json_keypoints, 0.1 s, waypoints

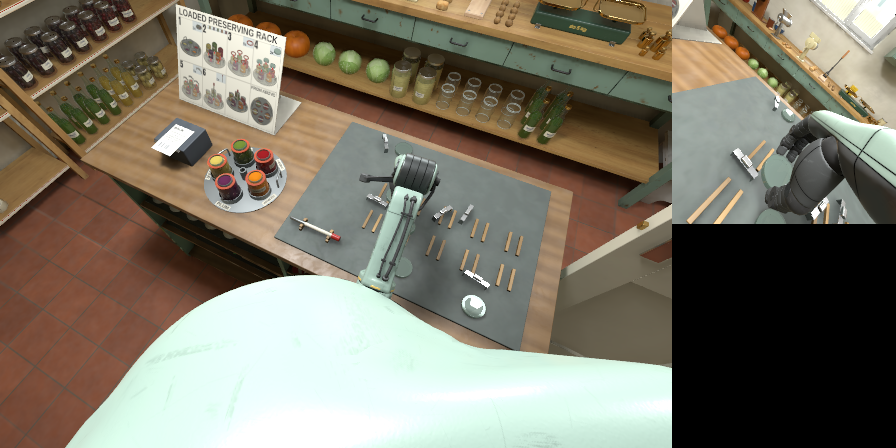R 529 -325 92, 0 -1 -100, 84 -54 0, 51, tips 19 17 149, 31 87 150, 8 87 150, -13 52 67. Head -17 60. Camera 94 -19 796, 48 -14 -87, -29 -96 0
{"arm": {"points": [529.4, -324.0, 212.1, 499.6, -305.7, 92.0, 559.0, -344.1, 92.2], "thumb": [19.2, 17.4, 148.8], "index": [30.9, 87.0, 150.4], "middle": [8.2, 87.5, 149.7], "ring": [-13.3, 51.8, 67.3]}, "head": [-0.289, 1.050]}

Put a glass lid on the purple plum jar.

{"arm": {"points": [570.1, -231.7, 224.8, 544.0, -219.6, 104.9, 595.7, -242.1, 104.6], "thumb": [20.2, 29.6, 147.6], "index": [30.0, 80.0, 149.2], "middle": [8.2, 83.7, 148.6], "ring": [-13.3, 51.2, 67.5]}, "head": [-0.281, 1.050]}
